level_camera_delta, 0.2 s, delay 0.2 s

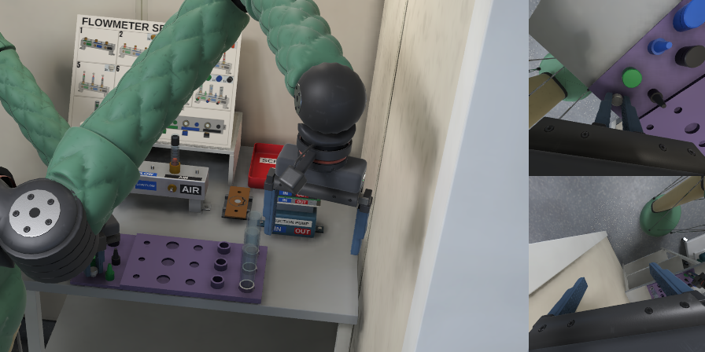R 114 707 958, 0 100 0, -96 0 28, 110. L -291 1242 1513, 0 100 0, 86 0 51, 18. Base. Camera 1272, 4 54 84, 100 -7 0

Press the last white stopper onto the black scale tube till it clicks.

R500500500 L502476505500501499482
